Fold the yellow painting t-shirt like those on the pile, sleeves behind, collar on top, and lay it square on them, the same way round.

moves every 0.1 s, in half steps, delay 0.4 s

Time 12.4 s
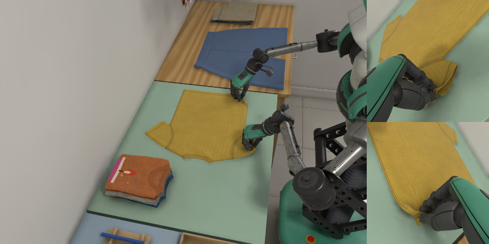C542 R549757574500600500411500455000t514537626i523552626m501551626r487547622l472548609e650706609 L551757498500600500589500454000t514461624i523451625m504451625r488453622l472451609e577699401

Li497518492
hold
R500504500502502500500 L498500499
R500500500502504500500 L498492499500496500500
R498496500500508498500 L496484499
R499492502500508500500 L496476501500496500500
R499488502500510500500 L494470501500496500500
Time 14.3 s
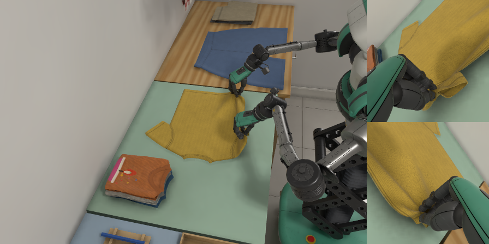C542 R545750575500600500403501477000t514537626i523552626m501551626r487547622l472548609e647707609 L540740500500600500593500464000t513460624i522450626m503450625r488453622l472451609e572694406

R481494507500516500500 L442488514500492502500
R479496507500516500500 L440494515500492502500
R479498507502516501500 L440500515500492502500
R481498507502516501500 L442504514500492500500
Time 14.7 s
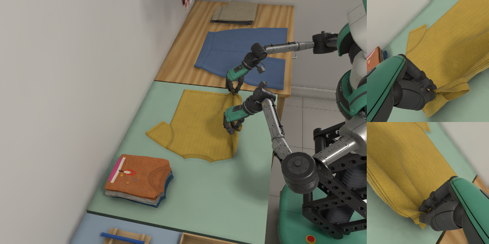C542 R541748577500600500401500488000t514537626i523552626m501551626r487547622l472548609e644708607 L529735503501600500595499470000t513460624i522450626m503450625r488453622l472451609e568692411

R481500505500514500500 L444508514500492500500
R487502505500510500500 L461508509e491496523
R495502503500506500500 L483504504
R500500500
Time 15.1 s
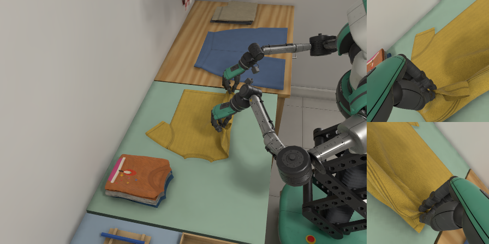C542 R537748578500600501400500500000t514537626i523552626m501551626r487547622l472548609e641710605 L516735506501600500597499476000t513460624i522450626m503450625r488453622l472451609e566692418

L502498500500500502500
hold
hold
hold
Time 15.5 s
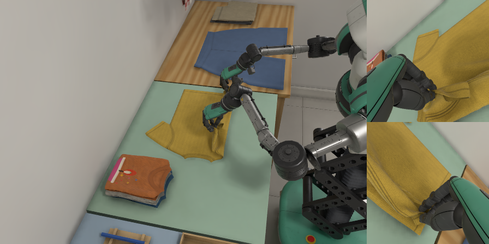C542 R535748579500600500400500504000t514537626i523552626m501551626r487547622l472548609e639711604 L512736507501600500597499477000t513460624i522450626m503450625r488453622l472451609e565692421

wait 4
R494498501500514500500 L481504507500496500500
R488498503498526500500 L464510511500494500500
R484502504498534500500 L456518513500492500500
R487508505500534500500 L459524510500492500500
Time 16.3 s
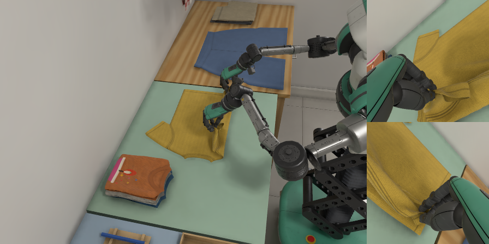C542 R535748579500600501400500504000t514537626i523552626m501551626r487547622l472548609e639711604 L512736507500600500597500477000t513460624i522450626m503450625r488453622l472451609e565692420

R489512507502536500500 L465528510500492500500
R491512506500536500500 L469528510500490500500
R493510504500534500500 L475530506500490502500
R495510503500534500500 L481530505500492502500
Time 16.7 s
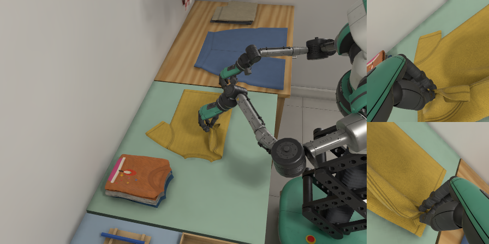C542 R533748579500600500402500522000t514537626i523552626m501551626r487547622l472548609e636713601 L505739509500600500598500481000t513460624i522450626m503450625r488453622l472451609e564693426

R497512503502534500500 L484532504500492500500
R498512500500534500500 L486528503500492500500
R498510500500534500500 L492528502500492502500
R499510502500536500500 L496526501500492502500e501504512
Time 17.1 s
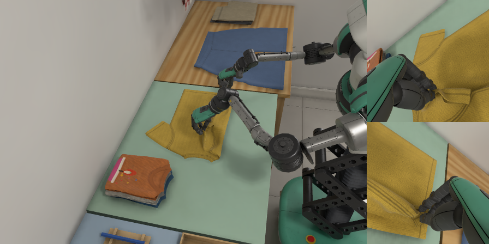C542 R531751580500600500410500545000t513537626i523552626m501551626r487547622l472548609e633716597 L499745510500600500599500488000t513460624i522450626m503450625r488453622l472451609e563695432

R500508502502536500500 L498524500500490500500
R502508501502532500500 L498518500500492500500
R502506500500520500500 L500514500500494500500
hold
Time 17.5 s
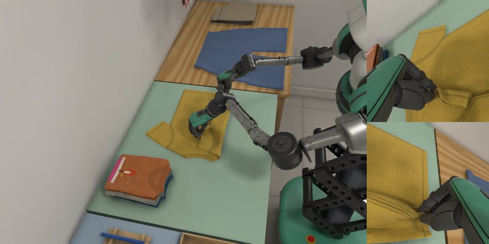C542 R530753581500600500426500567000t513538626i523551626m501551626r487547622l472548609e629719592 L497752511500600500600500494000t513460624i522450626m503450625r488453622l472451609e564697435

hold
hold
hold
hold
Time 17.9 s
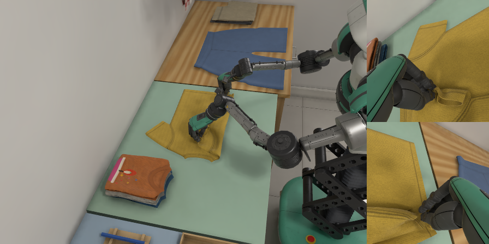C542 R531755581500600500437500578000t513540625i523550625m501550626r487547622l472548609e627720589 L497754511500600500600500498000t513460624i522450626m503450625r488453622l472451609e564697437

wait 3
Rt506532485i497485493m503490495l500501500 Lt505471486i497517492
Rt504519491i498495497m503497497r499507500l499505501 Lt504482493i499507497m501499499r499493501l499494501
R500500502500502498500t503497498i500510500m501511500r499517500l498516501 L498498500t502504499i499490500m501486501r499480502l498485501
R499498502t504483500i502518501m501515500r500520500l499523500 Lt501517500i499480501m501481501r500481500l499478500
Rt503479501i500516500m501519500r501513500l501516500 L498498500500502500500t502521501i499480500m501486500l501483499
R498498500t501484501i500513499m501512499r501509500l501507499 L498498500i499487499m500490500r501493498
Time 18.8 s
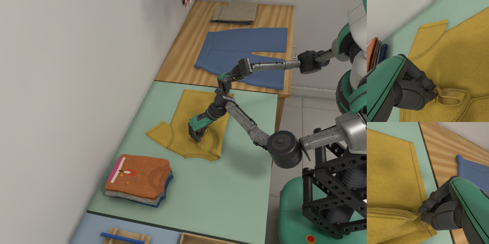C542 R531755581500600500437500578000t512541625i520550625m501551626r487547622l472549609e627720589 L497754511500600500600500498000t513460624i523450626m503450625r488453622l472451609e564697437

R497500503t500494500i500506499r500506500l501504499 L494498499t500506500i499496499r500495499l501496499
R495500505 L492498500t500501500m500498500
R492498510e494492508 L488500501r500498500
R488498511 L484500502t500499500
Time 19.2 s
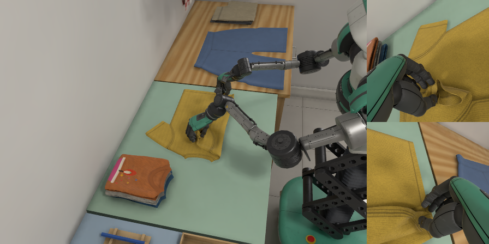C542 R530754581501600500438501578029t515525624i521567626m503569626r487567622l471571610e626720588 L496754511500600500600500497029t515475624i522430626m504432625r487433622l472429610e564697437

R485498514 L480498501
R482500513 L476496502
R483496514 L476498502
R483496514500498500500 L474498504
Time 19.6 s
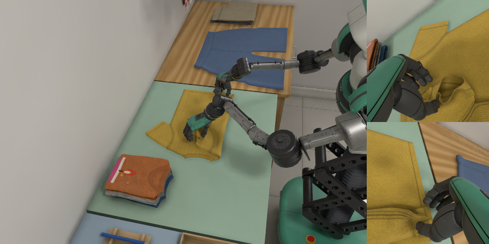C542 R529754583501600500438500578035t515522624i521572625m504572625r487572622l472574609e625719589 L494754511500600500600500497035t515478624i521429625m504429625r487428621l472426609e564697438

R481492517 L470494503498504500500
R480488517500496502500 L466488504500508502500
R479484513500494502500 L468486504500512502500
R480484509500494500500 L474484504500512502500
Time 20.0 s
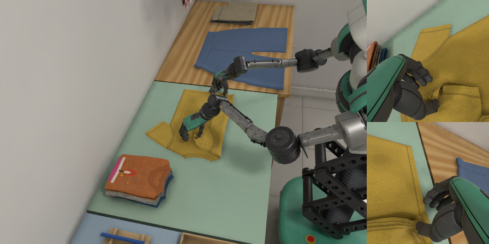C542 R526754586501600500438501578035t515522624i521572625m504572625r487572622l472574609e623718589 L489754512501600500600499497034t515478624i521429625m504429625r487428621l472426609e563696442

R479476505500494500500 L479478505500514500500
R481472505500494500500 L483472504500516500500
R480466503500494500500 L487466505500518500500
R482462500500494500500 L491462504500520500500
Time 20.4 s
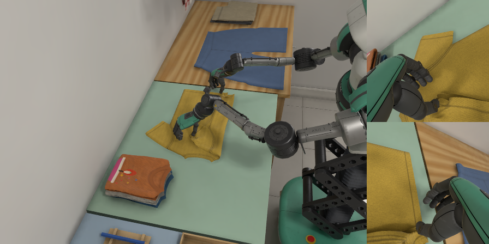C542 R521752589500600500435501576035t515522624i521572625m504572625r487572622l472574609e620716589 L482751513500600500600500490034t515478624i521429625m504429625r487428621l472426609e563694446

R483456498500494500500 L493456504500522500500
R485456497502494500500 L497456503500520500500
R489470498 L499468502500514500500
R496488499
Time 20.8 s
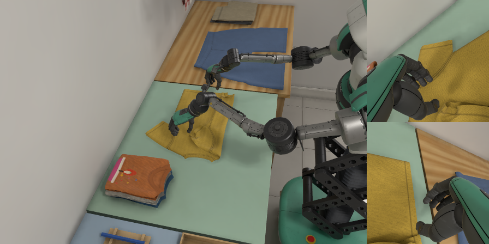C542 R517746589501600500432501573035t515522624i521572625m504572625r487572622l472574609e616713588 L480746513500600500598500480034t515478624i521429625m504429625r487428621l472426609e562691446

hold
hold
B502500500
B507501500
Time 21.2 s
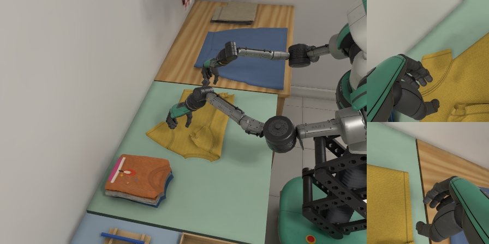C542 R515739589501600500430500571035t515522624i521572625m504572625r487572622l472574609e613710588 L479739514500600500595500468034t515478624i521429625m504429625r487428621l472426609e561689445

B514501500
B521502500
L494504501500500500500 B527503500
L496502501 B531504500
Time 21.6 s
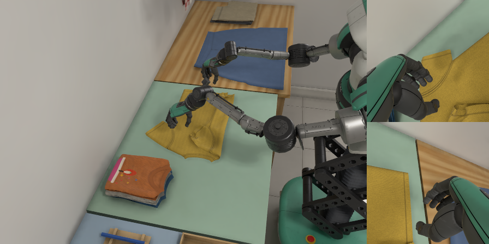C542 R514739589501600500430500571035t515522624i521572625m504572625r487572622l472574609e612710588 L478739514500600500595500468034t515478624i521429625m504429625r487428621l472426609e560689445

B534504500
B536504500
B536504500
R500500500 B533504500
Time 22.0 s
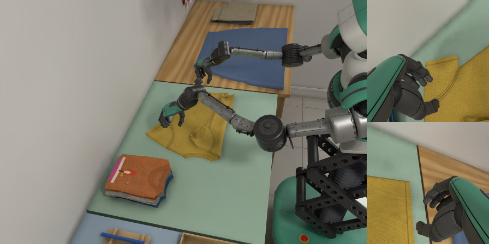C542 R504739591501600500430500571035t515522624i521572625m504572625r487572622l472574609e602710589 L468739516500600500595500468034t515478624i521429625m504429625r487428621l472426609e550689447

B529503501
B524502500
B517502500
B510501500
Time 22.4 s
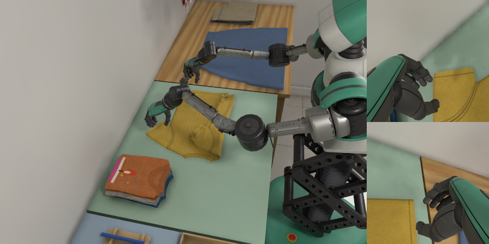C542 R488740593501600500430501571035t515522624i521572625m504572625r487572622l472574609e588710591 L452739518500600500595500468034t515478624i521429625m504429625r487428621l472426609e536689448

hold
hold
hold
hold
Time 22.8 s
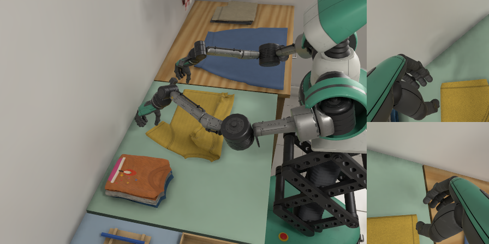C542 R481740593501600500430501571035t515522624i521572625m504572625r487572622l472574609e581710592 L446739518500600500595500468034t515478624i521429625m504429625r487428621l472426609e528689449

hold
R500506500500502500500t500503500i500499500m500498500r500497500l501498500 L500506500t500498500i500502500m500502500r500502500l500502500
R504512499500504500500i499500500m501500500 L500512502500498500500i500501500m500501500
R506520499500504500500t500509499i500497500m500498500l500498500 L503520505500496500500t501492498i500504499m500502499r500502500
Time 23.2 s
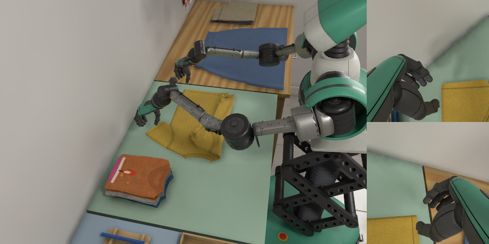C542 R482739593501600500430500571035t515522624i521572625m504572625r487572622l472574609e581710592 L446739518500600500595500468034t515478624i521429625m504429625r487428621l472426609e528689449

R508524498500506500500t499500500i500500501m500501500l500499500 L501524506500496500500t500499500i500501500m500501500
R508530498500508500500t500506499i500497500m500498500 L501530506500496500500t500495500i500503500m500502500
R507534496500508500500t500497500i500499500 L501534506500494500500t499503501i500500501m500500501
R507536496500508502500 L504536507500494500500t500498500i500501500m500501500
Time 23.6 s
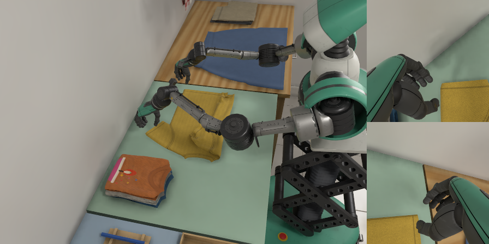C542 R482742593501600500431500573028t515527624i521570625m504570625r487569622l472572609e581711592 L446742519500600500595500470027t516473623i521431625m504431625r487430621l472428609e529690450

R507534496500508502500 L501534506500494500500t500503500i500499500m499500500
R508532498500508500500 L501530506500494500500
R508526498500508500500 L501528506
R506522499500506500500 L503524505500496502500
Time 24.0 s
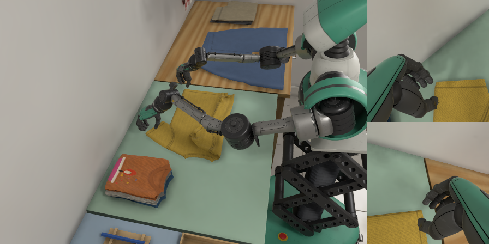C542 R484749592500600500436500577029t515526624i521569625m504569625r487569622l472571609e582714590 L446749520500600500596500473026t515473624i521432625m504432625r487431621l472428609e530692453

R506518499500504500500 L503518503
L500508500500498500500
L500502500
hold
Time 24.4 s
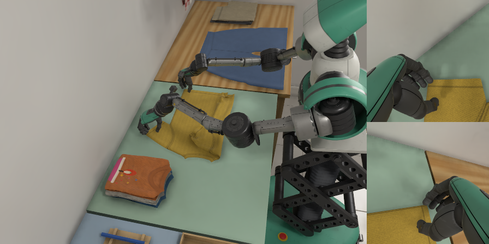C542 R485754592500600500439500579029t515525624i521569625m504569625r487569622l472571609e584716589 L447754521500600500597500476029t515475624i521431625m503432625r487431621l472428609e531694456

hold
R500500500
hold
R500502500 L500502500
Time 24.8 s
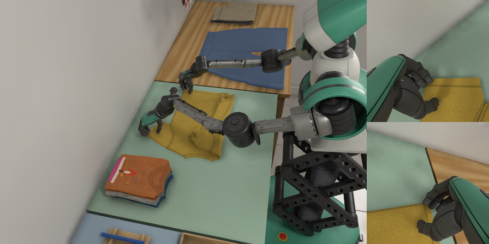C542 R485755592500600500440500580029t515525624i521569625m504569625r487569622l472571609e584716589 L447755521500600500597500477029t515475624i521431625m503432625r487431621l472428609e531694457

R500504500 L500504500
R500506500 L500506500
R500506500 L500506500
R501506498 L500506500
R502506500 L502506500
R500506500 L502506500
R500508500t500502500i500499500r500496500l500495500 L502508500m501499500
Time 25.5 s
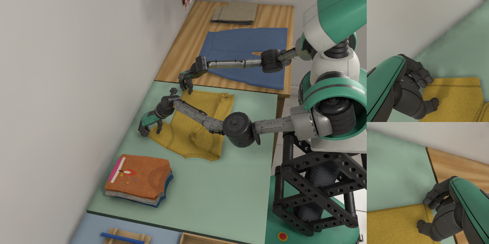C542 R485756592500600500440500580029t515525624i521569625m504569625r487569622l472571609e584717589 L447756521500600500597500477029t515475624i521431625m503432625r487431621l472428609e532695458

R500508500t500507499i500496499m500499500r500495500
R500510500 Lt500500501
Rm500499500r500498500l500498500 L500508500i501500500
Rt500502500m500499500r500498500l500498500
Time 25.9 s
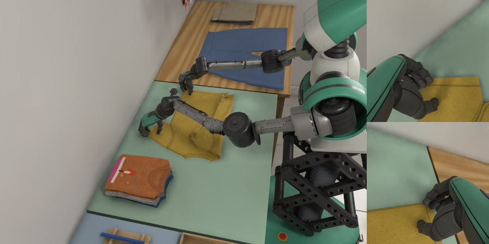C542 R485757592500600500440500580029t515525624i521569625m504569625r487569622l472571609e584717588 L447757521500600500597500477029t515475624i521431625m503432625r487431621l472428609e532695458

Rt500499501i500501501 Lt500501500
hold
Rr500499500l500499500
Rm500499501r500498500l500498500
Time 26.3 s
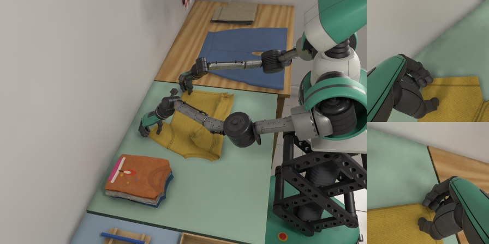C542 R485758592500600500440500580022t515530623i521565624m504568624r487563622l472565609e584717588 L447757521500600500597500477028t515474625i521431625m504431625r487431621l472428609e532695458

Rt501500500i500499500 Lt500498500i500501500m500502500r500502500l500503500
R502508500t501505499i500496499m500497500 L502508500t500496500i500504500m500504500r500505500l500505500
Rt501511497i500493498m500496499 L504508499t500495500m500504500l500505500
R503508497t501513496i500493498m500496499r500499500l500499500 L505508497t500495500i500504500m500504500r500505500l501505500
R503508497500502500500t501510497i500495499m500497500 L505508497t500495500i500504500m500504500r500505500l501505500
R503506497m500498500r500498500l500498500 L505510497t500496500i500504500m500504500r500505500l500505500
R503506497t500503500i500498500 L505510497t500495500i500504500m500505500r500505500l500504500
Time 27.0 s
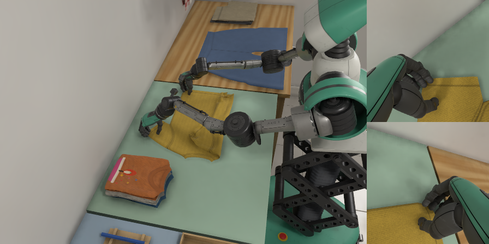C542 R485758592500600500440500580015t515534623i521562624m504564624r487561622l472563609e584717588 L447757521500600500597500477023t515472624i521434625m504434625r488435621l472433609e532695458

R503506497i500498500m500499501r500498500l500498500 L507510496t501495500i500504500m500505500r500505500l500504500
R503508497t500502500i500497500m500498501 L507508496t500495500i500504500m500505500r500505500l500504500
R503508497t500503499i500497499r500498500l500498500 L505510497t500495500i500504500m500505500r500505500l500504500
R503508495i500496499m500498500r500498500l500498500 L505510497t500495500i500504500m500505500r500505500l500505500
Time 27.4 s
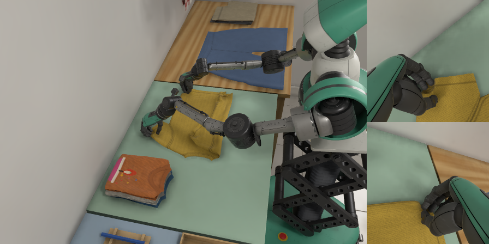C542 R486758591500600500440499580002t516543620i521558623m504561623r487560622l472561609e585718588 L448757521500600500597500477015t515468625i521438625m504439625r487440621l472438609e532696456

Rt500504499r500498500l500498500 Lt500494500i500504500m500505500r500505500l500505500
R501508498 Lt501494500i500505500m500505500r500505500l500505500
Rm500499501r500499500 Lt500493500i500505500m500505500r500505500l500505500
Rt501503499i499497499r500498500l501499500 L499510496t500496499i500505499m500506499r500503500
